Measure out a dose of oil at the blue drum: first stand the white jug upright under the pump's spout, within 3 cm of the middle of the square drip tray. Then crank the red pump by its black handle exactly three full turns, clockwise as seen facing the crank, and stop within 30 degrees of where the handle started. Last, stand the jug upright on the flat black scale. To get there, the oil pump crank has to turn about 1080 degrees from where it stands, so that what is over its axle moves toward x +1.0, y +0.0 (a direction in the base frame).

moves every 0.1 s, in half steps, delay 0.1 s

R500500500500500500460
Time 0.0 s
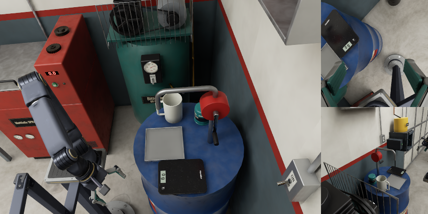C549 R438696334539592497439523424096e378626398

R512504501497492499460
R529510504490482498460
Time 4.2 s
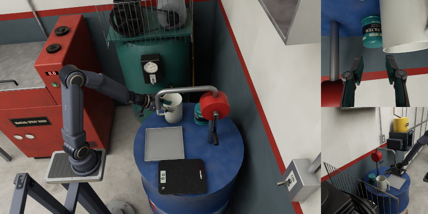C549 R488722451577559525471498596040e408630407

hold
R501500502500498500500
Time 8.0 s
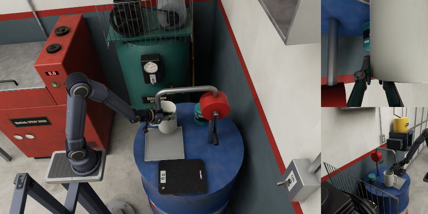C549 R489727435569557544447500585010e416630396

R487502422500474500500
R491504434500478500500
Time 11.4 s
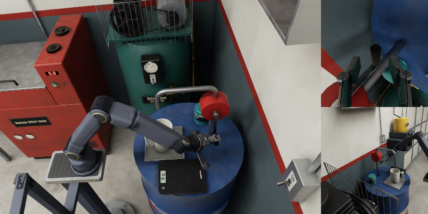C549 R531721393559566546425566500050e437640377

hold
R512514512
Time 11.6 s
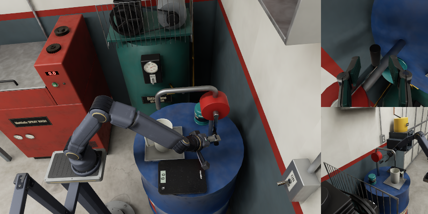C549 R531721393559567546425566500050e437640378

R526528521
R530536526
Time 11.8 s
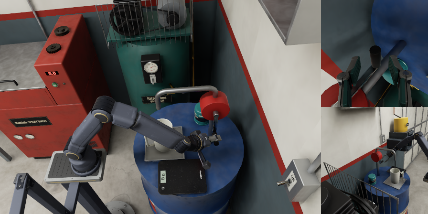C549 R533723395559567546425566500050e438641378

R530536526500500500490
R525530524
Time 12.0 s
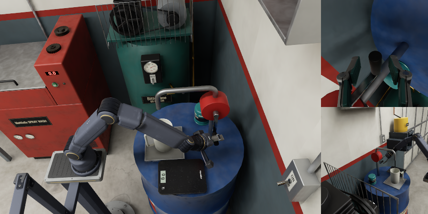C549 R536727398558567546425566500050e442644378

R519522517
R511512508
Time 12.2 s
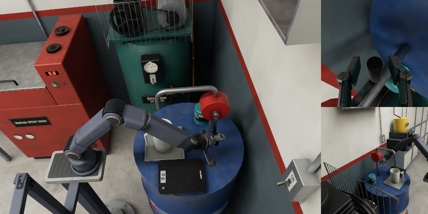C549 R538729400558567546425566499050e445647379

hold
hold
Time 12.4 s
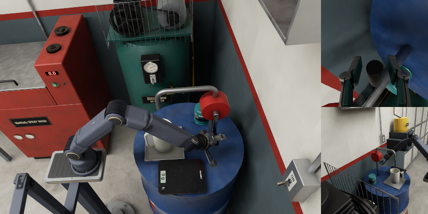C549 R540731401558567546425566500045e447648379

R499500498500500500473
hold
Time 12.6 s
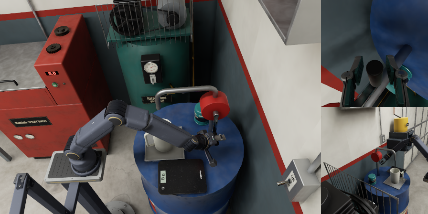C549 R540731401559567546425566500039e447648379

R500500500
hold
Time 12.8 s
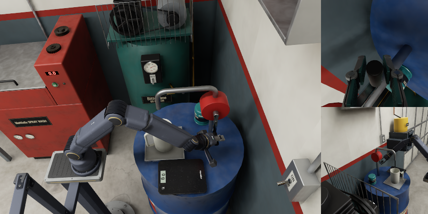C549 R540731401559567546425566500026e447648379

hold
hold
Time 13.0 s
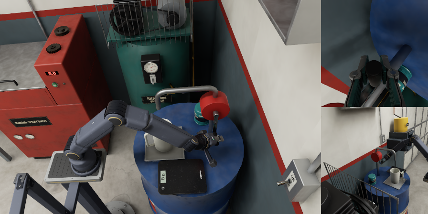C549 R540731401558567546425566500020e447648379

hold
hold
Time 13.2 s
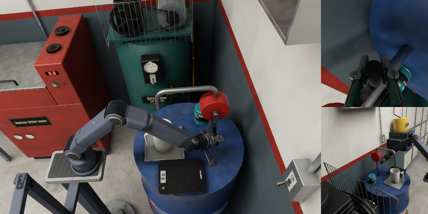C549 R540731401558567546425566500020e447648379

R453488500
R407474500501500497504
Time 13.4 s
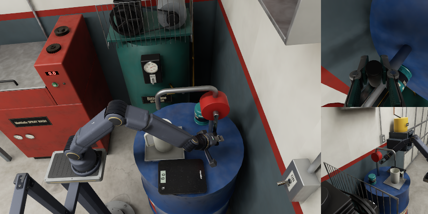C549 R539731401558567546425566500020e447648379

R385440500501500493500
R383408500501500488500
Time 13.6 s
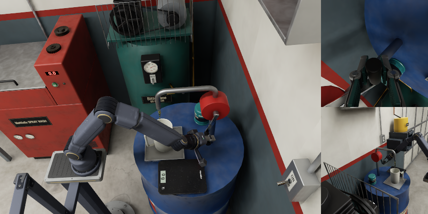C549 R527727401560566546426567500021e440642378

R402378500502500481500
R429358500501498475490
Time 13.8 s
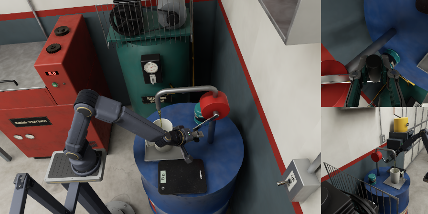C549 R514717401563563545429571500021e426633379

R470346501501498471500
R505346502502500468500
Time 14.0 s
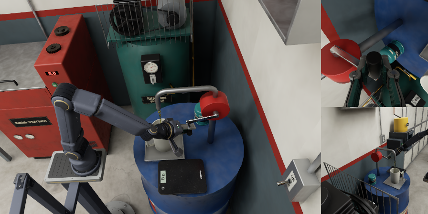C549 R507701401568557546436577499022e410627381

R551354500503500465500
R591372501503500465500
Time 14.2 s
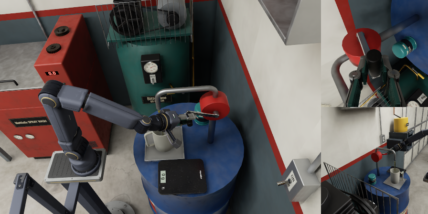C549 R509685401574549546445584499021e401625383

R626406500501500471500
R648444500500502478500
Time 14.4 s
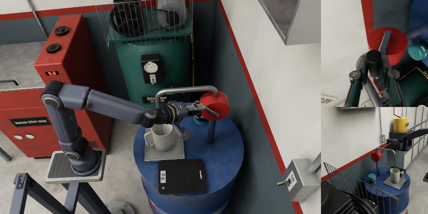C549 R517676401577543547452588499022e403626383

R656488501502502486500
R656524501502502495500
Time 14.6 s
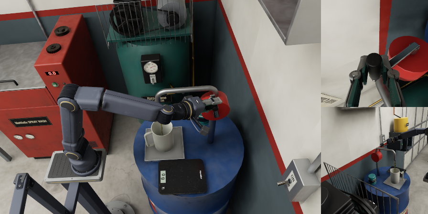C549 R532669401580537547459591499021e415629381

R642562501500502504500
R624594501499502512500
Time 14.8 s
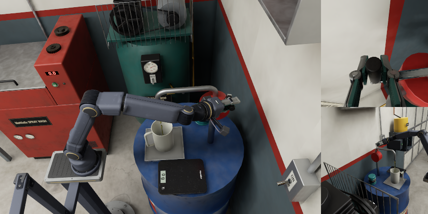C549 R553672401580536548459591499021e430635380

R596626501500502518500
R564648500500504522500
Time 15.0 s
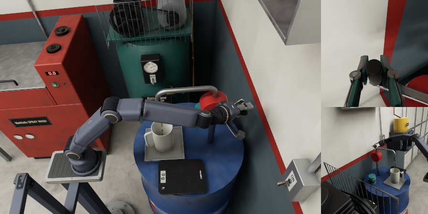C549 R565683401578541547454589499021e444646380

R520660499499502529500
R480664501499500531500
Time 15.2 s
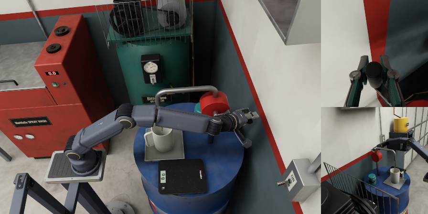C549 R570694401576545547448586500021e453656382

R436648500499500531500
R398626500499500529500
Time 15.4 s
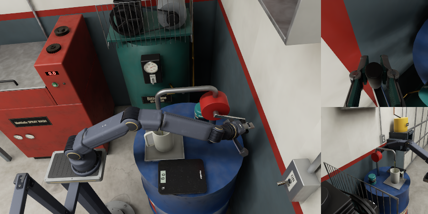C549 R567715401568556547437577500020e457661382

R369586498500500524500e453440480
R349548499500500518500e432422473
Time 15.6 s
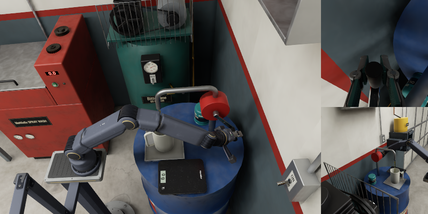C549 R556727401563563546429571500020e455658382

R344500499
R347462500501498502500
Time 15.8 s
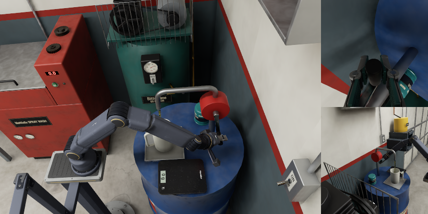C549 R539730401559566546426567500021e448650379

R365422500501498493500
R386394499501498484500
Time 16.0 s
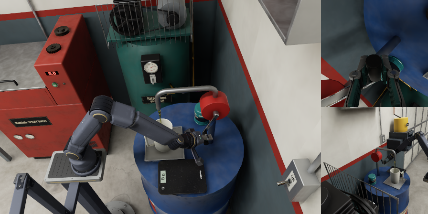C549 R523725401560566546426567500021e437640377

R419366501502498477500
R449350500502500472500
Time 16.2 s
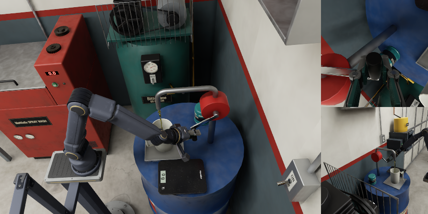C549 R511713401564562546431572499021e422631379

R491342500502500468500
R531344501503500463500
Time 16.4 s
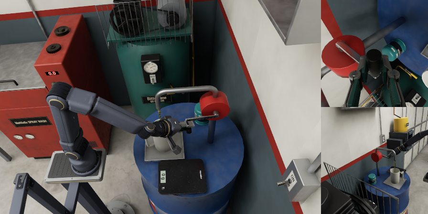C549 R507697401569556545438578499022e407626382

R580360500503500463500
R615390500502500468500
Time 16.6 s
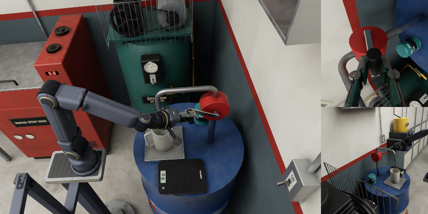C549 R509685401574549546445584499022e400625383

R642430501501502475500
R657464500502502481500
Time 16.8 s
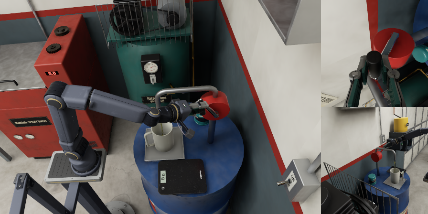C549 R524671401579539547456590499021e405626382

R657506500502502490500
R651542501500502500500
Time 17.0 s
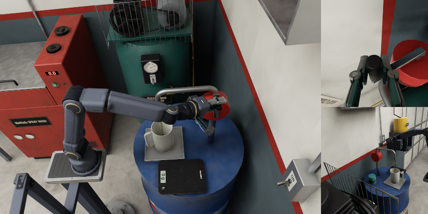C549 R541669401581536547460592499021e418630380

R635582500500502509500
R614612501500502513500
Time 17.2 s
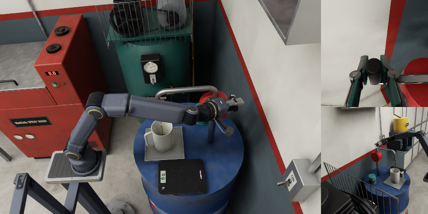C549 R556674401580537547458591499021e434638379

R578640501500502522500
R545658501499502527500
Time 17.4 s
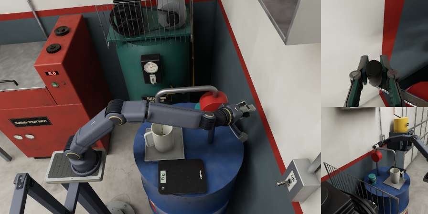C549 R565683401578540547455589500021e447648380

R498666501499502529500
R456658501499500531500
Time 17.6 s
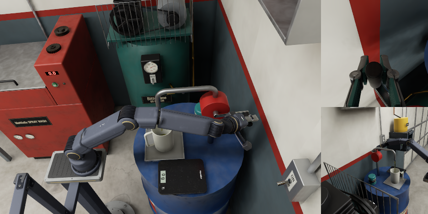C549 R571703401573550547443582500020e455658382

R413636499499500531500e485482487
R382606499499500527504
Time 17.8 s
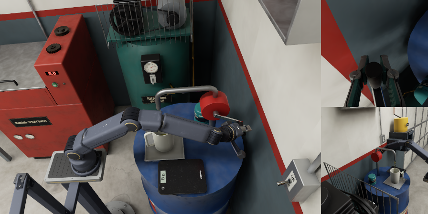C549 R565719401567558547434575500020e457661382

R360564498498500519500
R346526498500500513500
